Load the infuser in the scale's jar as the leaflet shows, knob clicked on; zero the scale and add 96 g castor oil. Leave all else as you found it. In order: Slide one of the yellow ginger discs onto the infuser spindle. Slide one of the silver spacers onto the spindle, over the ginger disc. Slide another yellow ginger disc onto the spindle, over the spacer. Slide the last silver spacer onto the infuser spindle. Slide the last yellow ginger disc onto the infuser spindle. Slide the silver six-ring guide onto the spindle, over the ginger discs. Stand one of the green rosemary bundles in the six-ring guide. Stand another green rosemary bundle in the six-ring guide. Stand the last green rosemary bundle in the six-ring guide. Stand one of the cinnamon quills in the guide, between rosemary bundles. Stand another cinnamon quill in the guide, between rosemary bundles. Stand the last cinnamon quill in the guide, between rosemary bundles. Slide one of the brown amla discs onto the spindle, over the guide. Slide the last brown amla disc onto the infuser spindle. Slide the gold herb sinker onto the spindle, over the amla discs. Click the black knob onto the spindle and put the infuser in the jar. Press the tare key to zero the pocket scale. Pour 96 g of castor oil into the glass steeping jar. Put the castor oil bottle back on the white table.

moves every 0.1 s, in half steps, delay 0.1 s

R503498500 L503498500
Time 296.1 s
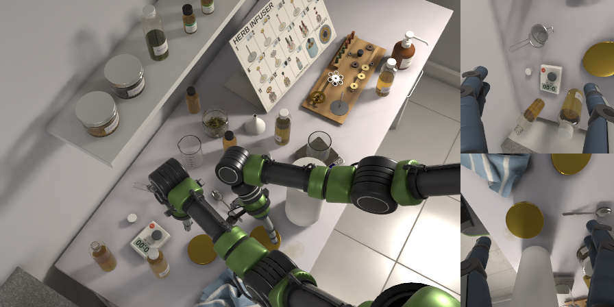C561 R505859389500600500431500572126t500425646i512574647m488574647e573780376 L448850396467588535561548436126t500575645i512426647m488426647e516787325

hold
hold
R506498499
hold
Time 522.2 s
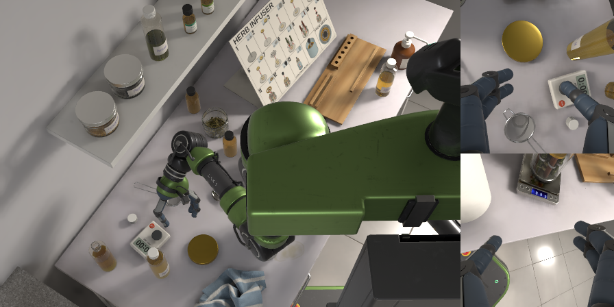C561 R580881424477576561562463569100t500441646i512558647m488558647e643807329 L449874399507591458413486454065t500542645i512459646m488459646e512811361

R513510507485546514500 L424486492469532495500
R513510507485546514500 L421484493469530495500
R513512509487546515500 L419486493469530495500
R513512509486544517500 L417486495469532495500
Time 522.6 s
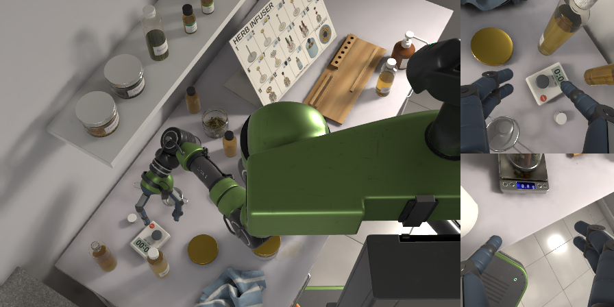C561 R582883425487580559580474553100t500441646i512558647m488558647e642807329 L437872397501582442406482473065t500542645i512459646m488459646e506810368

R513512509486544517500 L416486494470532493500
R512510511486544517500 L415488491470532493500
R511510513486546517500 L413490487470530491500
R512512514486546517500 L414494483470530491500
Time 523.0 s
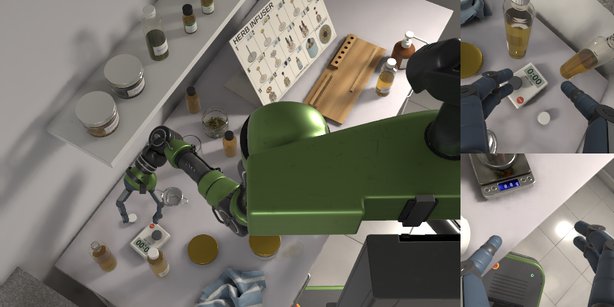C561 R584885427493584554593486533100t500441646i512558647m488558647e641808329 L422870396493570429402483493065t500542645i512459646m488459646e499807375

R513512517487546518500 L415500478469530488500
R513510519487544518500 L418504470471528486500
R513510519489544519500 L422510464470528483500
R512510518489542519500 L430514460473526483500
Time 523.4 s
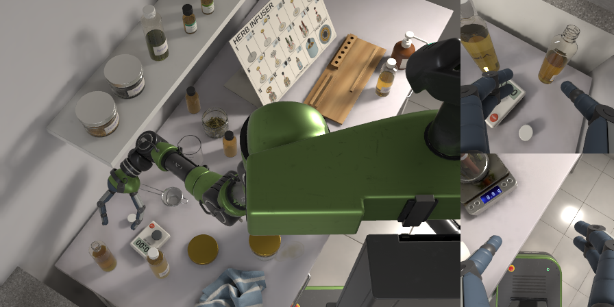C561 R586887430498587548600497508100t500441646i512558647m488558647e640808331 L408870392486558420401491511065t500542645i512459646m488459646e491804380

R508508513492530514500 L451512469481518486500
L474506481490510493500
R503500502499506502500
R503498500
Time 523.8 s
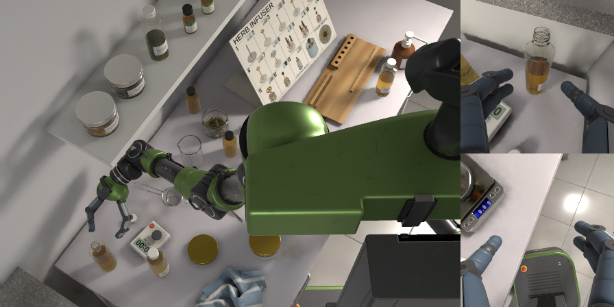C561 R587889432499590544600505492100t500441646i512558647m488558647e639809332 L400872388482550415402500521065t500542645i512459646m488459646e484800383

hold
hold
hold
hold
L497508483t500499500i500501500m500501500
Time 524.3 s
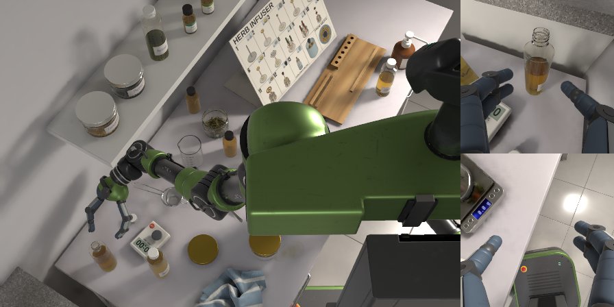C561 R588889432500590545600504492100t500441646i512558647m488558647e639809332 L400872387481550415402500521065t500542645i512459646m488459646e484801382

L495518467t500495500i500503500m500503500
L492526453t500499500i500501500m500501500
L492528450t500495500i500504500m500504500
L492528450t500501500i500501500m500501500
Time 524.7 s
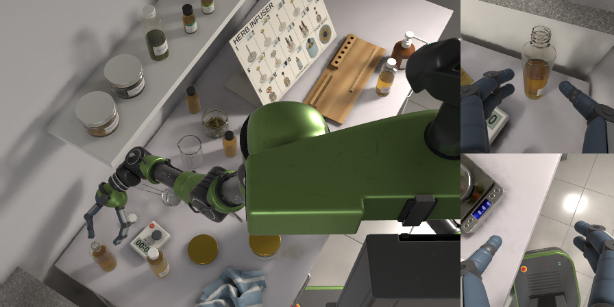C561 R588889432500590545600504492100t500441646i512558647m488558647e639809332 L399875383482550415402500521061t500539645i512461647m488461647e484801381

L492526453i500499500m500499500
L493522458i500499500m500499500
L495516467
L498508479
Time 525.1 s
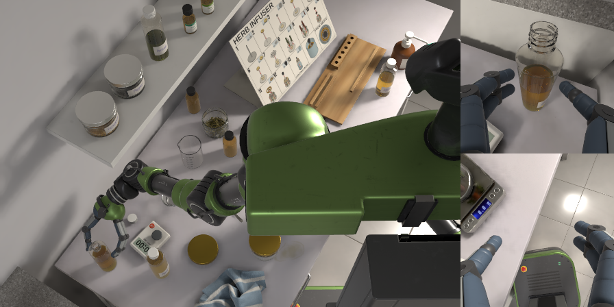C561 R587889432500590545600504492100t500441646i512558647m488558647e639809332 L397879375482550415402500521061t500540645i512461647m488461647e482801379

hold
L502500494
hold
hold
hold
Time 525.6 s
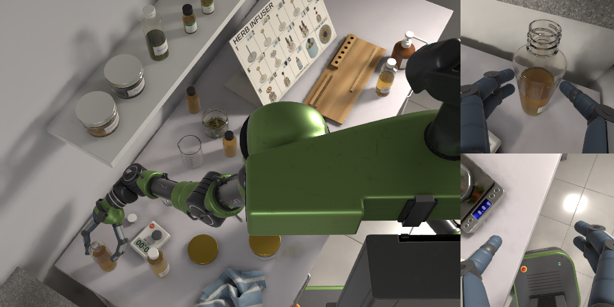C561 R587889432500590545600504492100t500441646i512558647m488558647e639809332 L397880374481550415402500521061t500540645i512461647m488461647e482801378

Lt500495500i500505500m500505500
hold
Lt500495500i500505500m500505500
Lt500495500i500505500m500505500
Lt500495500i500505500m500505500
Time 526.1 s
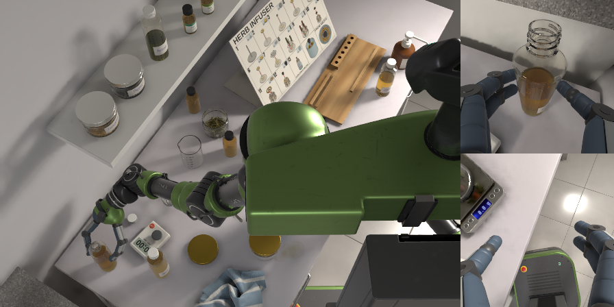C561 R587889432500590545600504492100t500441646i512558647m488558647e639809332 L397880373481550415402500521051t500535645i512466647m488466647e482801378

Lt500495500i500505500m500505500
Lt500495500i500505500m500501500
Lt500495499i500504499m500504499
Lt500485495i500512497m500512497
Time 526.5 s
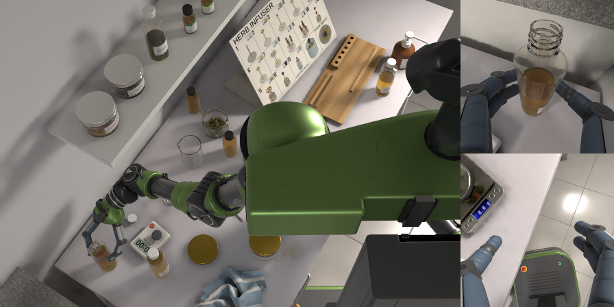C561 R588889432500590545600504492100t500441646i512558647m488558647e639809332 L397880373481550415402500521045t500531646i512469647m488469647e482801378

Lt500475491i500519494m500520494
L501494498t500474490i500521494m500522494
L503486500i500522494m500523494
L506460502t500475491
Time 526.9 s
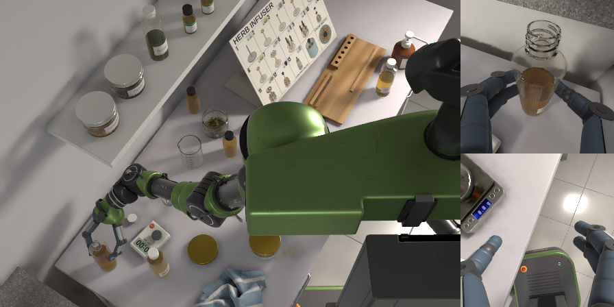C561 R587889432500590545600504492100t500441646i512558647m488558647e639809332 L396880374481550415402500521041t500528644i512470646m488470646e482801378

L515424506501502498500
L540406516502504497500
L571412531505508494500
L599434547507512490500
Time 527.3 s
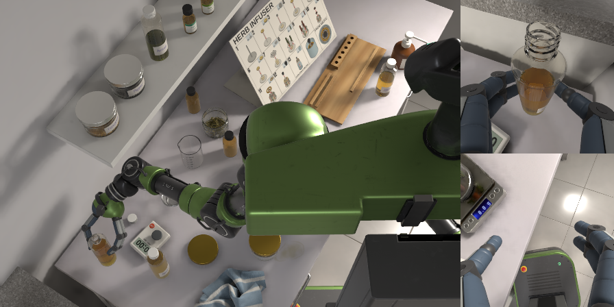C561 R587889432500590545600504492100t500441646i512558647m488558647e639809332 L400869375481551416403501523041t500528644i512470646m488470646e490805373

L614452554508514489500
L620464559508514489500
L620470559508512489500
L622472560508512489500
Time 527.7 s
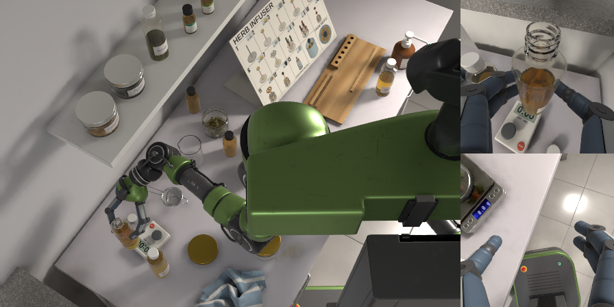C561 R588889432500589545600504492100t500441646i512558647m488558647e639809332 L418862385478556420405505531041t500528644i512470646m488470646e506810365

L622472560508512486500
L623474559508512486500
L623474559508512486500
L622474560509512487500
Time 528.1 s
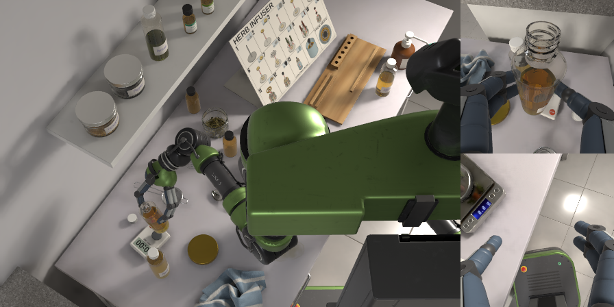C561 R588889432500590545600504492100t500441646i512558647m488558647e639809332 L437858395476561425408511538041t500528644i512470646m488470646e514812359

L622472560509512487500
L622472560509512487500
L622474560509512487500
L620474562509512487500
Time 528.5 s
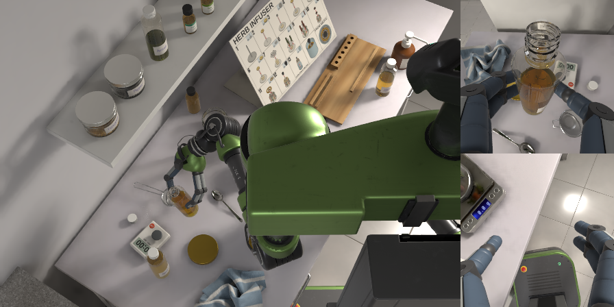C561 R588889432500590545600504492100t500441646i512558647m488558647e639809332 L457853405475567430412515546041t500528644i512470646m488470646e518812355

L622474563509512487500
L622472563509512487500
L623472561509512487500
L622472560509512487500
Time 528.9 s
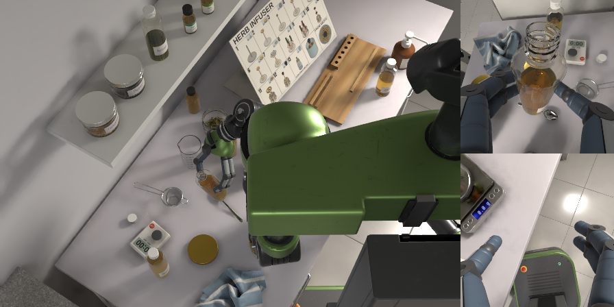C561 R588889432500590545600504492100t500441646i512558647m488558647e639809332 L477849415474572436417518554041t500528644i512470646m488470646e518812356

L622474560509512487500
L620474562509512487500
L622474563511512485500
L623472561509512484500
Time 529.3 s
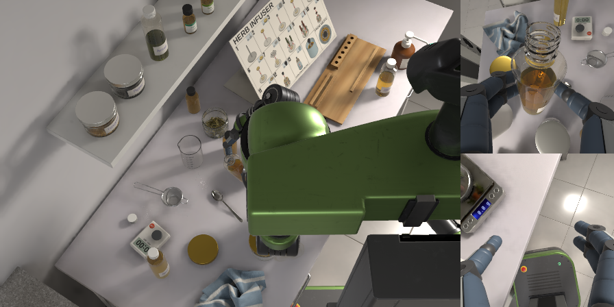C561 R588889432500590545600504492100t500441646i512558647m488558647e639809332 L496845425474577441423521561041t500528644i512470646m488470646e519812361

L623472561511512485500
L622472563509512487500
L622472563509512487500
L622472563509512487500
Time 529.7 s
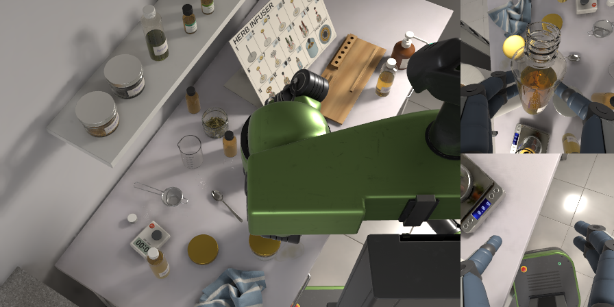C561 R588889432500589545600504492100t500441646i512558647m488558647e639809332 L516841435476581447430523568041t500528644i512470646m488470646e522810369

L620472562509512487500
L622474560509512487500
L622472560509512487500
L622472560511514485500
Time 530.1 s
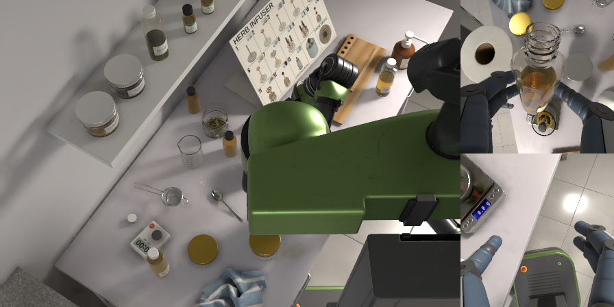C561 R588889432500590545600504492100t500441646i512558647m488558647e639809332 L536837446478585453437524574041t500528644i512470646m488470646e528808380

L620472559511514485500
L620472559511514485500
L620472559509514487500
L617480560509512487500
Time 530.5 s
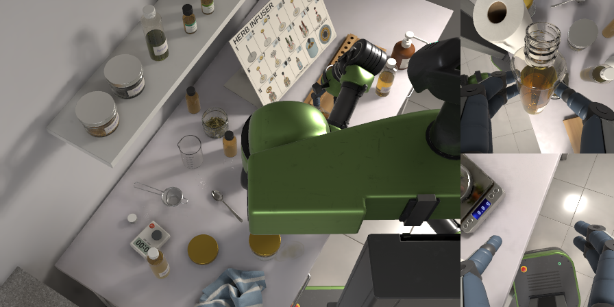C561 R588889432500589545600504492100t500441646i512558647m488558647e639809332 L556833456480589459445524580041t500528644i512470646m488470646e537803389

L614494557509512487500
L600526550509510487500t500476492m500523493
L575566536507508490500
L546602521505506494500
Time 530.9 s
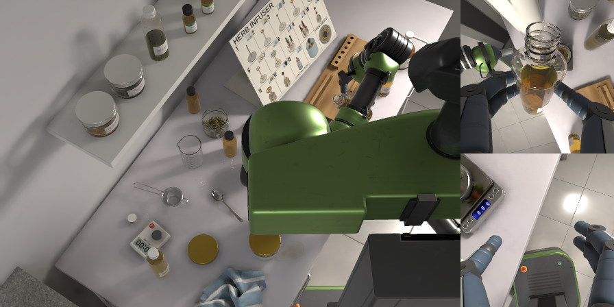C561 R588889432500590545600504492100t500441646i512558647m488558647e639809332 L574834465484592465452524584041t500528644i512470646m488470646e546796398

L522626511
L508634503
L500636500502500497500
L497634498
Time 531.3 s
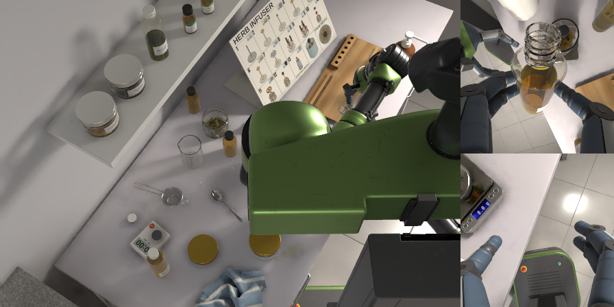C561 R588889432500589545600504492100t500441646i512558647m488558647e639809332 L579854468484593466454524586041t500529644i512470646m488470646e549794399

L497626498
L495600496
L497560498
hold
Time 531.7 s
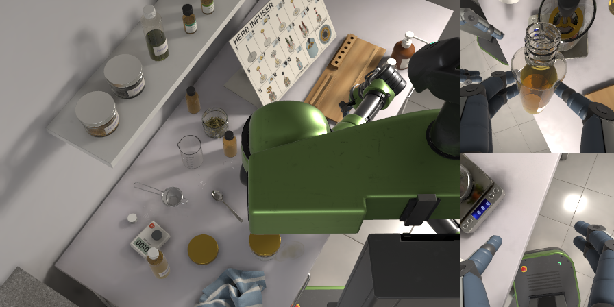C561 R588889432500590545600504492100t500441646i512558647m488558647e639809332 L579873468485593466454524586041t500529644i512470646m488470646e550791402

hold
hold
hold
hold
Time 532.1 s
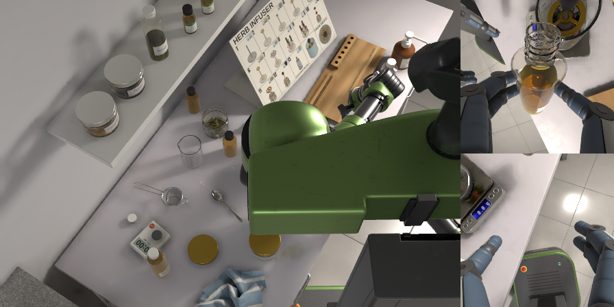C561 R588889432500589545600505492100t500441646i512558647m488558647e639809332 L579875468485593466454524586041t500529644i512470646m488470646e551791403

hold
L496498499
hold
hold
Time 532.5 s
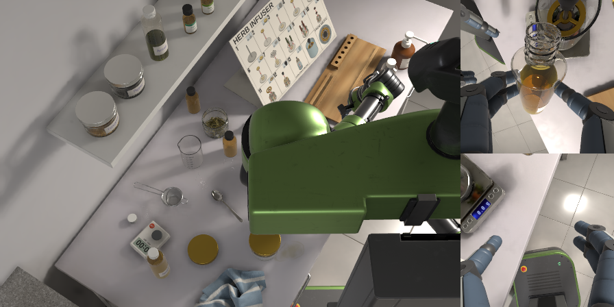C561 R588889432500590545600505492100t500441646i512558647m488558647e639809332 L579875468485593466454524586041t500529644i512470646m488470646e551791403

L498498499
hold
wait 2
L498500499503500490500
L497500498506498482500
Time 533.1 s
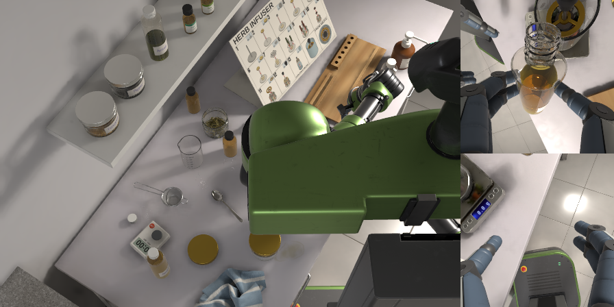C561 R588889432500590545600505492100t500441646i512558647m488558647e639809332 L579876468485593466454524586041t500529644i512470646m488470646e551791403

L495502496507498473500
L494502495509498470500
L494504495509498470500
L495504496509500470500
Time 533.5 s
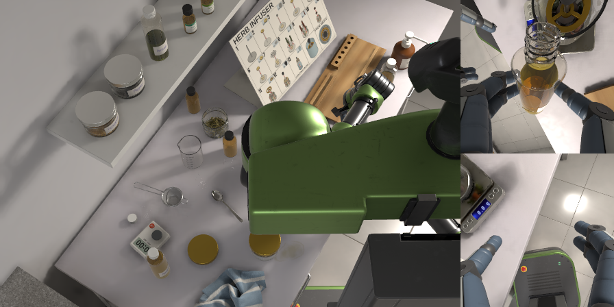C561 R588889432500590545600505492100t500441646i512558647m488558647e639809332 L579876468499595470457527586041t500529644i512470646m488470646e545796398

L494502498507500470500
L496500499507500470500
L494498498508500469500
L497496498508500469500
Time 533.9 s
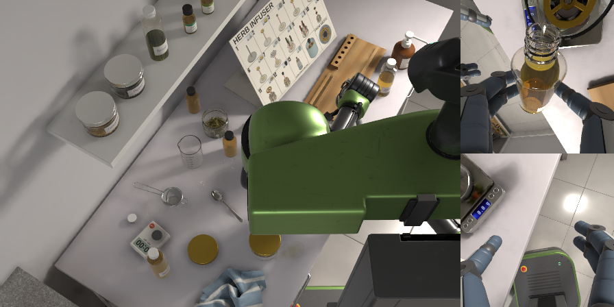C561 R588889432500590545600505492100t500441646i512558647m488558647e639809332 L578877468515595474462530587041t500529644i512470646m488470646e539801392

L495492496508500469500
L497490498507500470500
L497486498507498470500
L498486499508500471500
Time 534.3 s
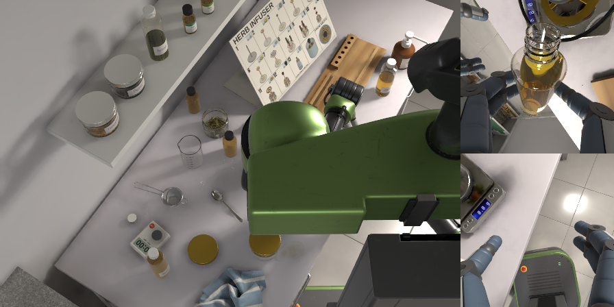C561 R588889432500590545600504492100t500441646i512558647m488558647e639809332 L578876468531592478467532589041t500529644i512470646m488470646e533804387

L498488499505500479500
L500492497504500488500
L500496497t500475491m500522494
hold
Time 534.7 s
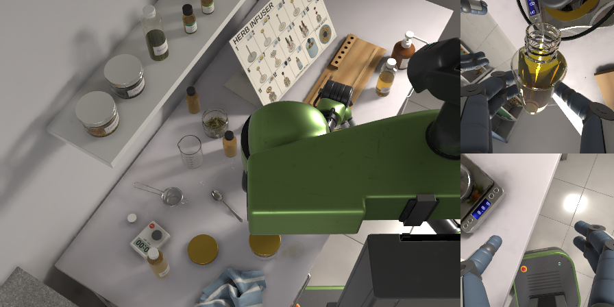C561 R588889432500590545600504492100t500441646i512558647m488558647e639809332 L578875468541589480471533590041t500529644i512470646m488470646e530806383

hold
hold
hold
hold
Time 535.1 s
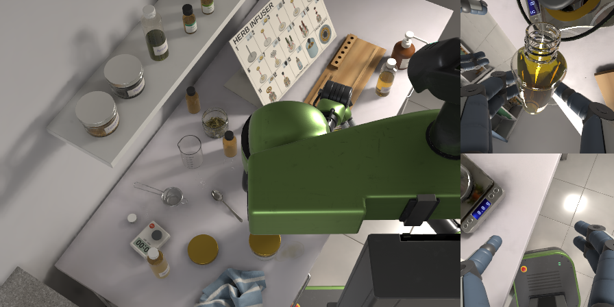C561 R588889432500590545600504492100t500441646i512558647m488558647e639809332 L578875468541589481471533590041t500528644i512470646m488470646e530806383

hold
L498492499503500492500
L498488499503500485500
L497484498505500479500
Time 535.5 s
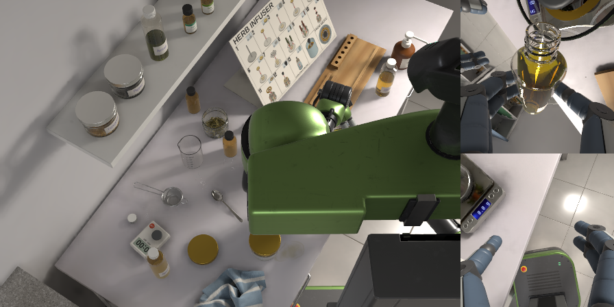C561 R588889432500590545600504492100t500441646i512558647m488558647e639809332 L578874468543588481471533590041t500528644i512470646m488470646e530806383

L497482498505500476500
L495484496506500475500
L497484498506500477500
L497488498504500484500
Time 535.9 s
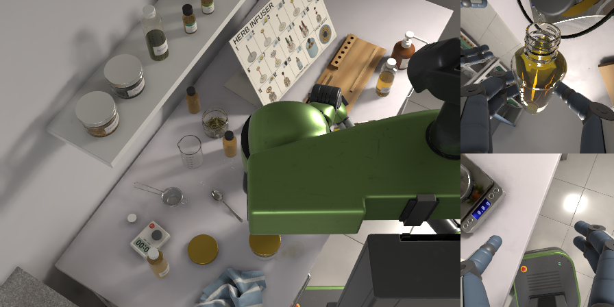C561 R588889432500590545600504492100t500441646i512558647m488558647e639809332 L578872468554582483476534591041t500528644i512470646m488470646e527808380

hold
L500494497501500496500
hold
hold
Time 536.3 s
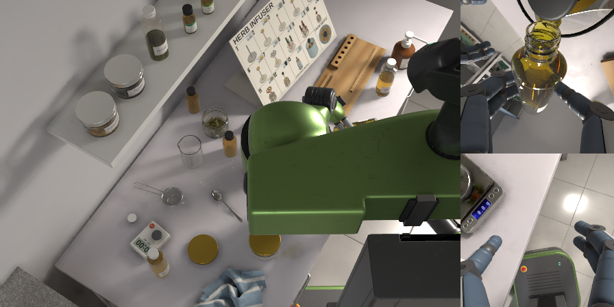C561 R588889432500590545600504492100t500441646i512558647m488558647e639809332 L578871468558580485477534591041t500528644i512470646m488470646e526808378

hold
hold
hold
hold
